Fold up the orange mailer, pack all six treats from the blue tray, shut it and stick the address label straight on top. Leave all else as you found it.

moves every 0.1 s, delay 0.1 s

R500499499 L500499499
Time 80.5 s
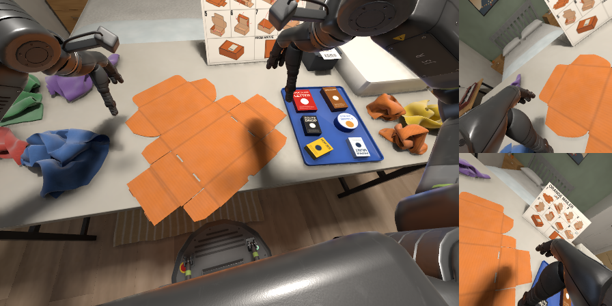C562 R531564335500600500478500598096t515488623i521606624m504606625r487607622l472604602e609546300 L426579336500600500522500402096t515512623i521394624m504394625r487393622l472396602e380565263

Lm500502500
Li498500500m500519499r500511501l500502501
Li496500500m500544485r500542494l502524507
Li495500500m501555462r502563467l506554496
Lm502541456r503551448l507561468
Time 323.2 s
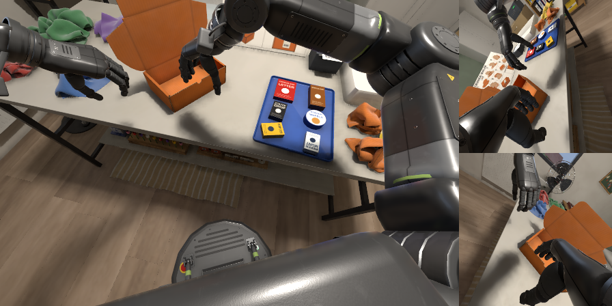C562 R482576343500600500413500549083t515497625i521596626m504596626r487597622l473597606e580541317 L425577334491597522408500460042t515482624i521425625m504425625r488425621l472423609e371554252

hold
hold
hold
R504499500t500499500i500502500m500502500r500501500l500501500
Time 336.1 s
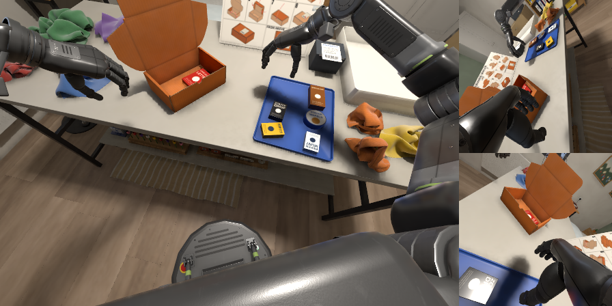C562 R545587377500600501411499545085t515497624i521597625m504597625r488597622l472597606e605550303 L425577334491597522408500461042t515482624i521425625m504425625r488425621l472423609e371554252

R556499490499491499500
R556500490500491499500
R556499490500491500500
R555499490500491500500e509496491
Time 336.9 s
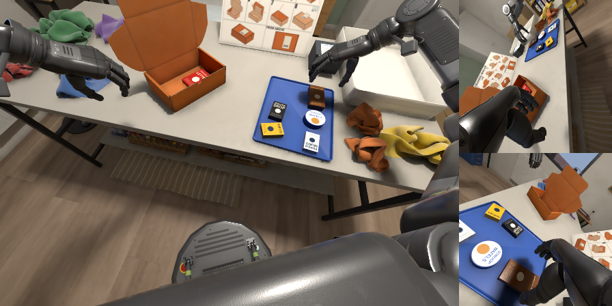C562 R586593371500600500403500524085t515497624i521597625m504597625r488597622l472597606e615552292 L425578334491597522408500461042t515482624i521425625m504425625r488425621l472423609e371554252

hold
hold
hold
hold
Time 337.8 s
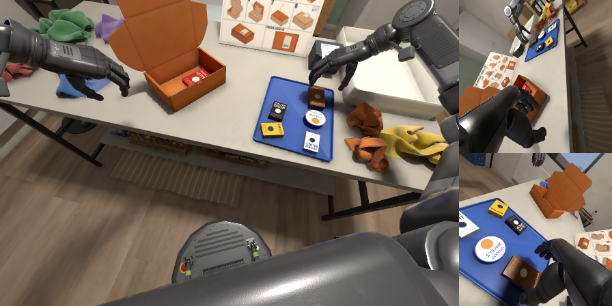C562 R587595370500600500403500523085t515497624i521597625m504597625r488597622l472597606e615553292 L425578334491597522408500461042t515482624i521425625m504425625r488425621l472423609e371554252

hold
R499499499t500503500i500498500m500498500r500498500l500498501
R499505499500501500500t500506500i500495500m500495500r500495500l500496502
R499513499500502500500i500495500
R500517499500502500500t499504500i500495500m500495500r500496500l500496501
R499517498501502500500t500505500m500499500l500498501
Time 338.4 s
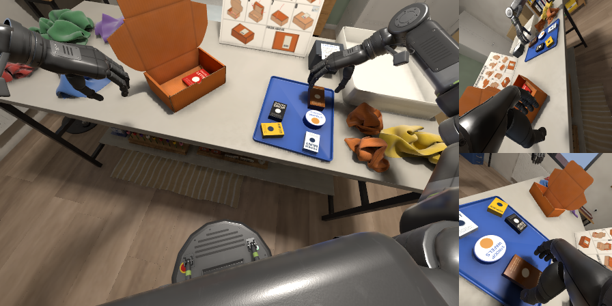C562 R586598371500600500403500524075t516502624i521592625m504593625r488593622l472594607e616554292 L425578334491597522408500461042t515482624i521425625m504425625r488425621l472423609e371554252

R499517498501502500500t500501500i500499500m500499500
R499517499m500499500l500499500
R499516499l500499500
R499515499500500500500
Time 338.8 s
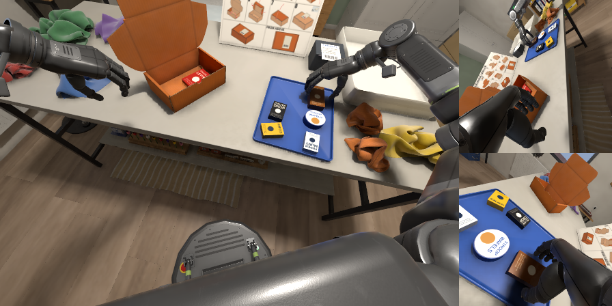C562 R586605370500600500404500527071t515505624i521590625m504591625r488591622l472592608e616556291 L425578334491597522408500461042t515482624i521425625m504425625r488425621l472423609e371554252

R499509499l500499501
hold
R500499499l501499500
Rl500501500
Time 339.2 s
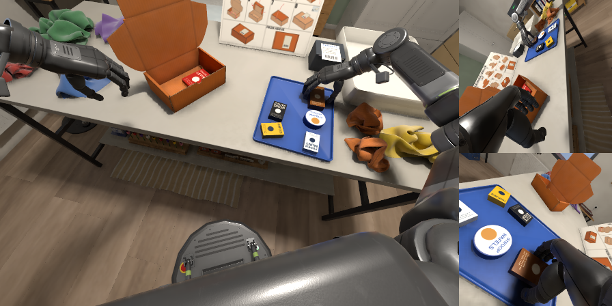C562 R586610370500600500404500527071t515504624i521590625m504590625r488591622l473590609e616558291 L425578334491597522408500461042t515482624i521425625m504425625r488425621l472423609e371554252

Rl500502499
Rt500505500i500495500m500495500r500495500l500494501
Rl500493501
Rt500505500i500495500m500495500r500495500l500493501
Rt500505500i500495500m500495500r500495500l500496500
Rt500505500i500495500m500495500r500495500l500496500
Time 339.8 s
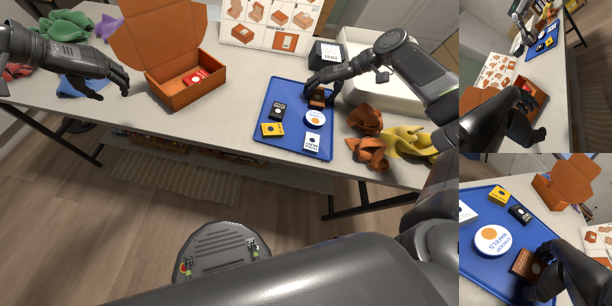C562 R586610370500600500404500527062t515509624i521585625m504585625r488586622l473584609e616558291 L425578334491597522408500461042t515482624i521425625m504425625r488425621l472423609e371554252

Rt500504500i500495500m500495500r500495500l500497500
Rt500504500i500495500m500495500r500495500l500496500
Rt500499500i500495500m500499500r500495500l500496500
Rt500504500i500499500r500498500l500498500
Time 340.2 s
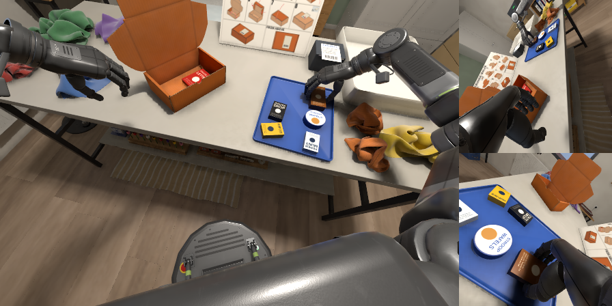C562 R586610370500600500404500527053t515512624i521580625m504581626r488581622l473580609e616558291 L425578334491597522408500461042t515482624i521425625m504425625r488425621l472423609e371554252

Rt500512499i500497499m500499499
Rt500519498i500494499m500496499r500499500
Rt500518497i500492499
R499492499t500518497i500490499m500494499l500498500
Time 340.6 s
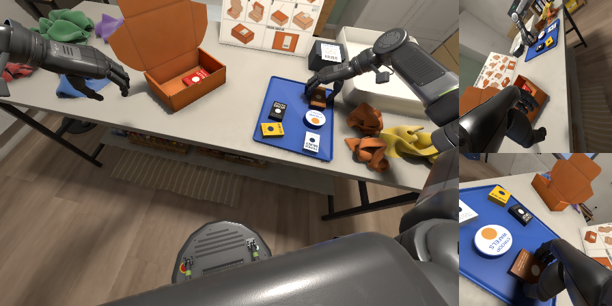C562 R586610370500600500404500527051t516514624i521579625m504580625r488580622l473577609e616558291 L425578334491597522408500461042t515482624i521425625m504425625r488425621l472423609e371554252

R499478499m500493499
R499462499e501487502
R499450499r500497499e500483503
R489454500500502500500e499485503
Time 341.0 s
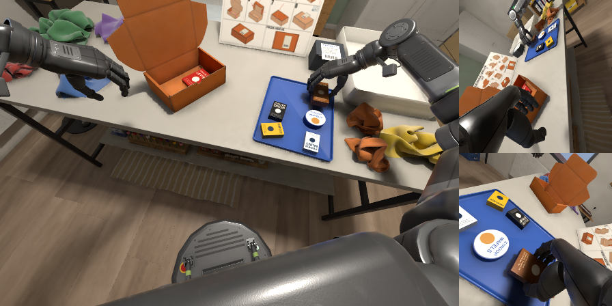C562 R586603370500600500404500527050t516514624i521579625m504580625r488580622l472576609e616555291 L425578334491597522408500461042t515482624i521425625m504425625r488425621l472423609e371554252

R469472504500505500500e495492507
R452489507500507500500e492498510
R444495508500508500500e489500513
R445495508500508500500e487500514
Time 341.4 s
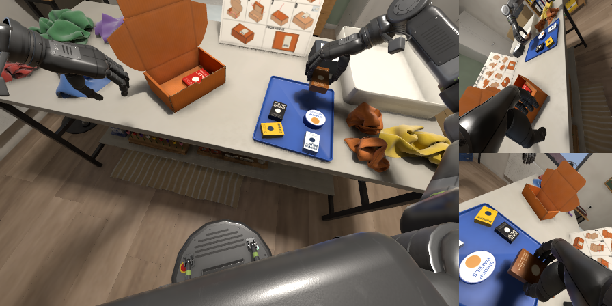C562 R578591372500600500405500531050t516514624i521579625m504579625r488580621l472575609e615551293 L425577334491597522408500461042t515482624i521425625m504425625r488425621l472423609e371554252

R445494508500508500500e484499516
R445495508501508500500e482499518
R445495508501509500500e479498520
R446495508501509500500e478497519
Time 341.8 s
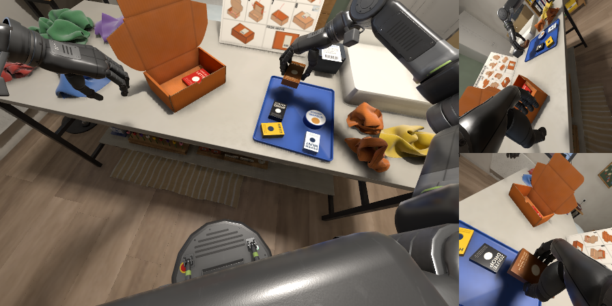C562 R553589376500600500410501543050t516514624i521579625m504579625r488580621l472575609e609551299 L425577334491597522408500461042t515482624i521425625m504425625r488425621l472423609e371554252

R445494507500508501500e474496520
R447495507500508501500
R446495508501508500500
R446497508501508500500
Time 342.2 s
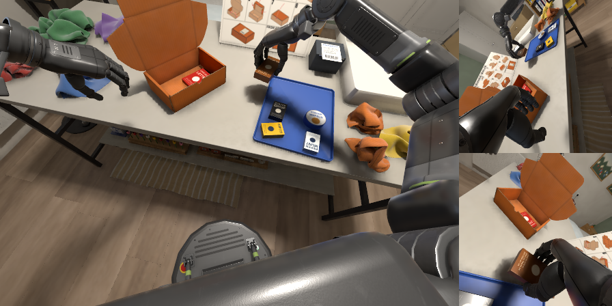C562 R531587380500600500416500553050t516514624i521579625m504579625r488580621l472575609e599549307 L425577334491597522408500461042t515482624i521425625m504425625r488425621l472423609e371554252

R445496508501508500500t498518497
R446497507500507500500e460493518
R446498507500507500500e457493517
R447499508501507500500e454494515
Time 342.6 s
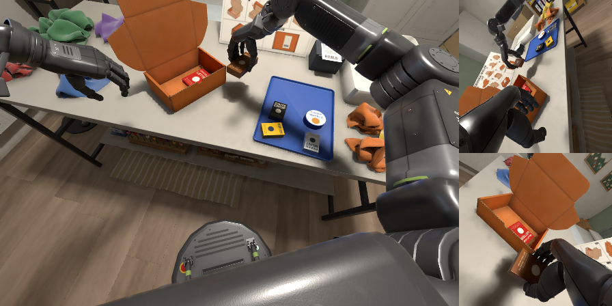C562 R509587383500600499422501562050t515514624i521579625m504579625r488580621l472575609e584548315 L425578334491597522408500461042t515482624i521425625m504425625r488425621l472423609e371554252

R446499508501507500500e451496512
R447498508501507500500e448495509
R447498508501507500500e444496506
R452504509501506501500e447500502
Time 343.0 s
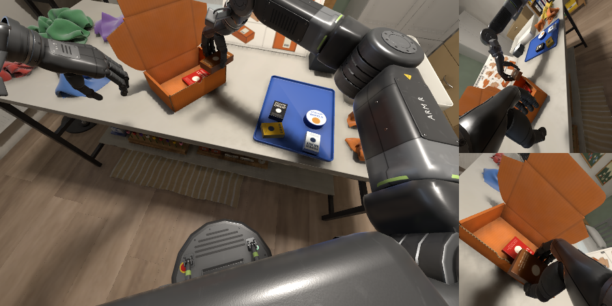C562 R487587387501600499429501570050t515514624i521579625m504579625r488580621l472575609e564545321 L425577334491597522408500461042t515482624i521425625m504425625r488425621l472423609e371553252

R462519510501504501500
R477533510
R488540509
R496536506t500518498
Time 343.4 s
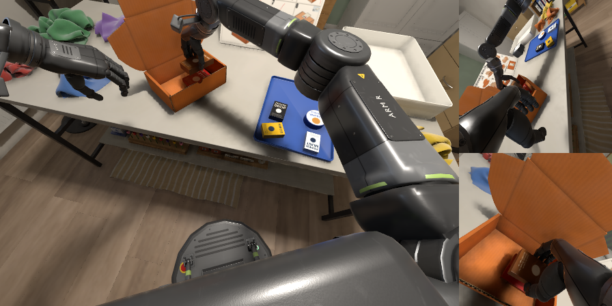C562 R470594391500600500433500574050t515514624i521579625m504579625r488580621l472575609e545548321 L425578334491597522408500461042t515482624i521425625m504425625r488425621l472423609e372554252

R500526502
R501514500
R501506499
R501501499
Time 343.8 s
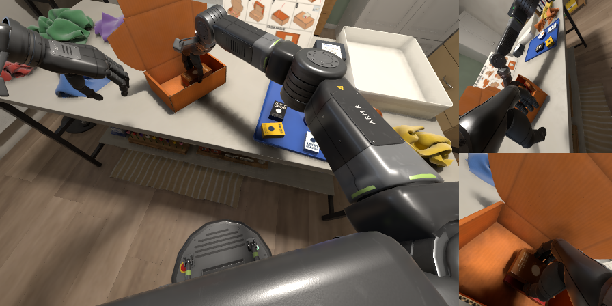C562 R469606393500600500433500574050t515514625i521579625m504579625r488580621l472575609e541554320 L425577334491597522408500461042t515482624i521425625m504425625r488425621l472423609e371554252

hold
hold
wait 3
R503498498
Rt501518497
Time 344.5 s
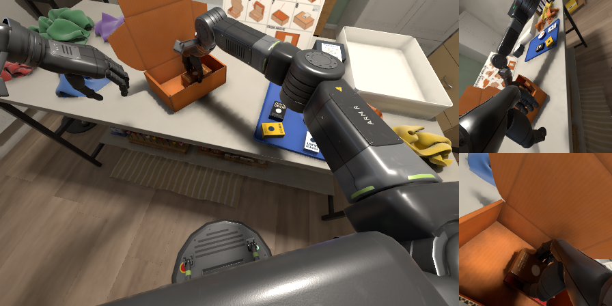C562 R469606393500600500433500574050t515514625i521579625m504579625r488580621l472575609e541555320 L425577334491597522408500461042t515482624i521425625m504425625r488425621l472423609e371554252

hold
hold
R501499499t500510499i500495500m500497500r500499500
Rt500501500i500499500m500499500r500499500
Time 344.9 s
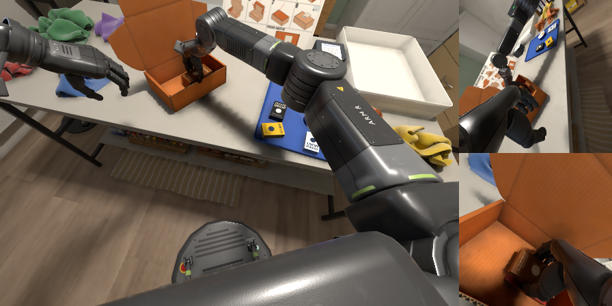C562 R469606393500600500433500574050t515514625i521579625m504579625r488580621l472575609e542555320 L425577334491597522408500461042t515482624i521425625m504425625r488425621l472423609e371554252

Rt500499500i500501500m500501500r500501500l500501500
Rt500498500i500501500m500502500r500502500l500502500
R502499499t500498500i500502500m500502500r500503500l500503500
Rt500498500i500503500m500503500r500503500l500504500
Rt500493500i500507500m500507500r500508500l500511500
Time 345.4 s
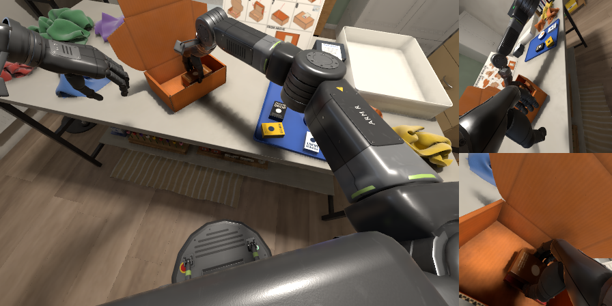C562 R469606393500600500433500574055t515511625i521581625m504582626r487582621l472578610e542555320 L425577334491597522408500461042t515482624i521425625m504425625r488425621l472423609e371554252

Rt500489500i500512500m500512500r500512500l501513499
Rt500486500i500515500m500514500r500515500l501513497
Ri500510500r500509500l500511496
hold
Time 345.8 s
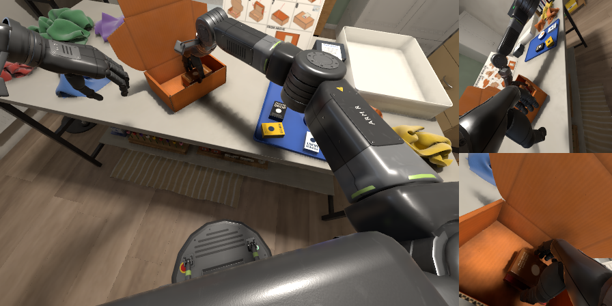C562 R469606393500600500433500574083t515498625i521596626m504596626r487597622l473593608e542555320 L425577334491597522408500461042t515482624i521425625m504425625r488425621l472423609e371554252

hold
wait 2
R501493499
R502481498
R505467495
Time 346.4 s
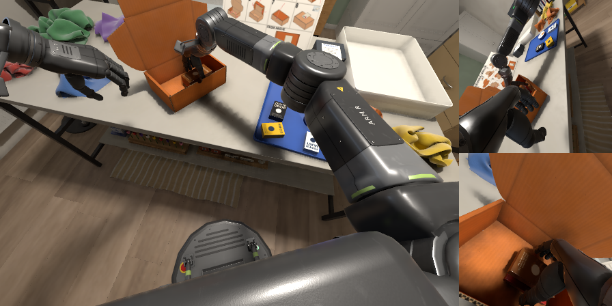C562 R469606393500600500433500574088t515495625i521598626m504598626r487598622l473598606e542554320 L425577334491597522408500461042t515482624i521425625m504425625r488425621l472423609e371554252

R510455490500501500500e517475503
R518456484
R531469480
R542487478499501500500
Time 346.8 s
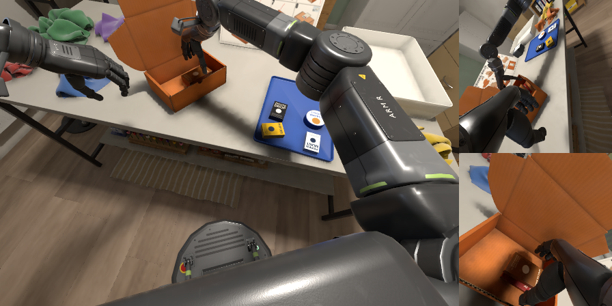C562 R472593391500600500433500575088t515495625i521598626m504598626r487598622l473598606e550546321 L425578334491597522408501461042t515482624i521425625m504425625r488425621l472423609e372554252

R549494478
R551498478499501500500e556499490
R552499477500501500500e554499487
R551499477500501500500e552500483
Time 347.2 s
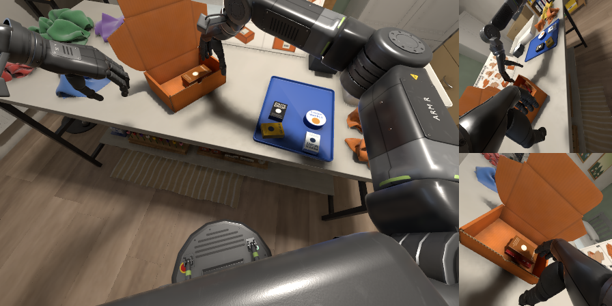C562 R488587382500600501434500575088t515495625i521598626m504598626r487598622l473598606e572544319 L425578334491597522408500461042t515482624i521425625m504425625r488425621l472423609e371554252

R551499477499501500500
R551500477499502500500
R551500477
R551500477499501500500
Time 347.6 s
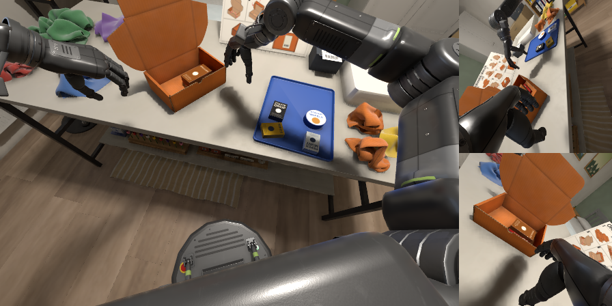C562 R511587372500600501436499577088t515495625i521598626m504598626r487598622l473598606e594545311 L425577334491597522408500461042t515482624i521425625m504425625r488425621l472423609e371554252

R551500477499501500500
R551500477499502499500
R550499477e536499464
R550499477499502500500e534499461
